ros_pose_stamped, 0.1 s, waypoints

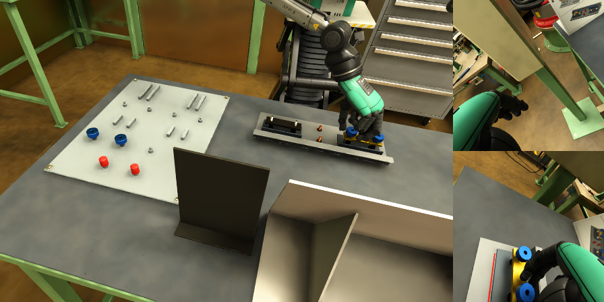R 504 6 41, 0 -1 -100, 55 83 -1, 28, tips 15 25 124, 23 68 125, 6 68 125, -10 41 61, -22 40 55. L 352 481 229, 0 0 -100, -100 0 0, 96, tips 15 12 123, 21 -106 124, 4 -106 125, -13 -107 122, -28 -104 102. Base. Camera 1056 -263 457, -72 -3 -69, -10 99 6
right_pose: {position: {x: 0.5044, y: 0.0063, z: 0.0411}, orientation: {x: 0.287, y: 0.958, z: -0.005, w: 0.002}}
right_gripper: {position: 0.0284}
right_thumb: {thumb_x: 0.0148, thumb_y: 0.0249, thumb_z: 0.1245}
right_index: {index_x: 0.0233, index_y: 0.0684, index_z: 0.1252}
right_middle: {middle_x: 0.0061, middle_y: 0.0682, middle_z: 0.1249}
right_ring: {ring_x: -0.0099, ring_y: 0.0413, ring_z: 0.0605}
right_little: {little_x: -0.0220, little_y: 0.0399, little_z: 0.0549}
left_pose: {position: {x: 0.3520, y: 0.4808, z: 0.2288}, orientation: {x: 0.707, y: -0.707, z: 0.001, w: 0.001}}
left_gripper: {position: 0.0960}
left_thumb: {thumb_x: 0.0150, thumb_y: 0.0120, thumb_z: 0.1231}
left_index: {index_x: 0.0211, index_y: -0.1056, index_z: 0.1242}
left_middle: {middle_x: 0.0040, middle_y: -0.1062, middle_z: 0.1253}
left_ring: {ring_x: -0.0126, ring_y: -0.1069, ring_z: 0.1215}
left_little: {little_x: -0.0281, little_y: -0.1044, little_z: 0.1022}
base: {forward: 0.0000, left: 0.0000, turn_left: 0.000}

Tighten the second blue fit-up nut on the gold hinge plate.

right_pose: {position: {x: 0.5052, y: 0.0068, z: 0.0414}, orientation: {x: 0.126, y: 0.992, z: -0.002, w: -0.001}}
right_thumb: {thumb_x: 0.0154, thumb_y: 0.0250, thumb_z: 0.1245}
right_index: {index_x: 0.0233, index_y: 0.0675, index_z: 0.1252}
right_middle: {middle_x: 0.0061, middle_y: 0.0683, middle_z: 0.1249}
right_ring: {ring_x: -0.0099, ring_y: 0.0392, ring_z: 0.0645}
right_little: {little_x: -0.0210, little_y: 0.0389, little_z: 0.0589}
left_pose: {position: {x: 0.3520, y: 0.4810, z: 0.2291}, orientation: {x: 0.707, y: -0.707, z: 0.001, w: 0.001}}
